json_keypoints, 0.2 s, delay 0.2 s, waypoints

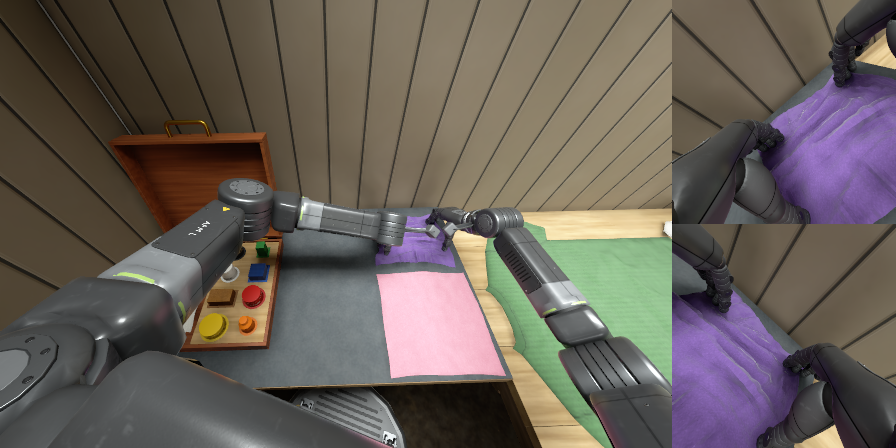R 622 -132 839, 6 8 -99, 86 51 9, 90, tips 15 -4 125, 21 101 126, 4 101 125, -12 101 122, -28 100 105. L 557 18 838, 10 -3 -99, -98 -19 -9, 92, tips 15 3 124, 21 -104 124, 4 -104 126, -12 -104 122, -28 -103 103. Base. Head 18 48. Camera 74 24 1429, 62 21 -75, 31 -95 0
{"right": {"points": [614.2, -141.7, 958.4, 574.7, -160.6, 833.7, 669.1, -104.3, 844.2], "thumb": [15.2, -4.3, 125.1], "index": [21.3, 100.9, 125.8], "middle": [4.0, 101.4, 125.2], "ring": [-12.3, 101.2, 121.6], "little": [-28.0, 99.8, 104.8]}, "left": {"points": [545.8, 21.6, 957.8, 502.4, 7.1, 833.5, 612.0, 28.6, 843.3], "thumb": [14.8, 3.2, 124.4], "index": [21.4, -103.7, 124.4], "middle": [4.0, -104.2, 125.7], "ring": [-12.2, -104.4, 122.1], "little": [-28.0, -103.1, 103.0]}, "base": [0.0, 0.0, 0.000], "head": [0.316, 0.839]}

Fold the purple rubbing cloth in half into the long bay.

{"right": {"points": [610.8, -145.0, 954.3, 569.1, -165.1, 829.4, 668.3, -106.1, 840.6], "thumb": [15.0, -10.5, 123.1], "index": [21.3, 100.8, 125.8], "middle": [4.0, 101.1, 125.2], "ring": [-12.3, 101.8, 121.6], "little": [-28.1, 100.7, 104.3]}, "left": {"points": [537.7, 18.9, 955.8, 493.3, 4.4, 831.1, 605.9, 26.3, 841.7], "thumb": [17.0, 6.0, 123.8], "index": [21.3, -102.8, 124.9], "middle": [4.0, -104.4, 125.6], "ring": [-12.2, -103.6, 122.0], "little": [-28.2, -103.0, 103.0]}, "base": [-0.1, 0.0, 0.000]}
